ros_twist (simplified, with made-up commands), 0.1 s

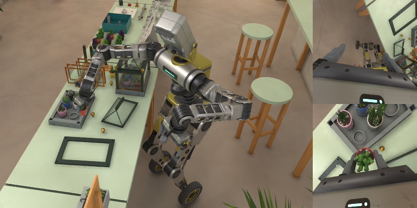R 505 -298 127, 9 -33 -94, -95 -30 1, 50. L 419 375 382, 0 -26 -97, 0 -97 26, 110. Base. Camera 994 979 1315, -48 -58 -66, -79 61 4

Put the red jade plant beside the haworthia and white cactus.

right_twist: {linear: {x: 0.109, y: -0.170, z: -0.025}, angular: {x: 0.02, y: -0.02, z: -0.79}}
right_gripper: {position: 0.040}
left_twist: {linear: {x: 0.000, y: 0.000, z: 0.000}, angular: {x: 0.00, y: 0.00, z: 0.00}}
left_gripper: {position: 0.110}
cmd_vel: {linear: {x: 0.000, y: 0.000}, angular: {z: 0.00}}
